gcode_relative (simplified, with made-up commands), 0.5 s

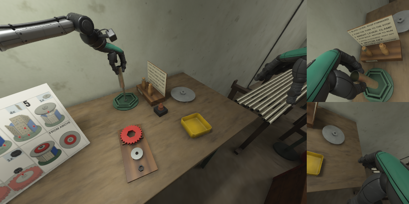R 410 -356 306, 0 0 -100, 100 0 0, 96, tips 15 -12 123, 21 106 124, 4 106 125, -13 107 122, -28 104 102. L 636 162 252, 0 -1 -100, -89 46 0, 17, tips 16 -30 125, 24 -62 125, 6 -63 125, -10 -43 56, -22 -41 51. Base. Head 0 36. Camera 125 0 495, 76 0 -66, 0 -100 0

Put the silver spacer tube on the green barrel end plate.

T2 G91 G1 X54.2 Y13.7 Z0.2 A-0.9 B-0.5 C7.0 S1.9
